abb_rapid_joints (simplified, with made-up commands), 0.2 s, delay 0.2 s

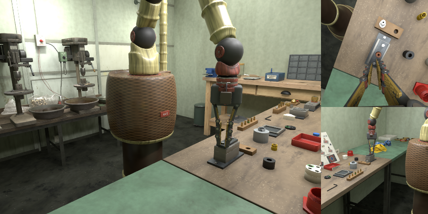R joints 10 30 33 87 0 29 49, 599 -99 907, 0 0 -100, 85 52 0, 13. Torso joints 338. Base. Camera 963 -682 1174, -74 63 -23, 65 76 -1
MoveAbsJ [9.9,30.1,33.2,87.0,-0.1,29.1,48.7], v10, fine, tool0;
g_MoveTo 13.1;
Set_torso [338.2];
Set_base [0.0,0.0,0.0];

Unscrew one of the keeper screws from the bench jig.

MoveAbsJ [10.0,29.4,33.7,87.6,-0.3,28.9,103.7], v20, fine, tool0;
g_MoveTo 13.0;
Set_base [0.2,0.1,0.0];
